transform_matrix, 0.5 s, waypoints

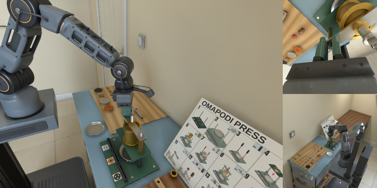R 454 -300 188, 7 -4 -100, -50 -87 0, 14. Base. Camera 251 -761 557, 44 75 -49, 88 -48 5
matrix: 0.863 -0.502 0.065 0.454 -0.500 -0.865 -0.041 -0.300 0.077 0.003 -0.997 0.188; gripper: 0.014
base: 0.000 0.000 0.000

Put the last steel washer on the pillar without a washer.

gripper: 0.024
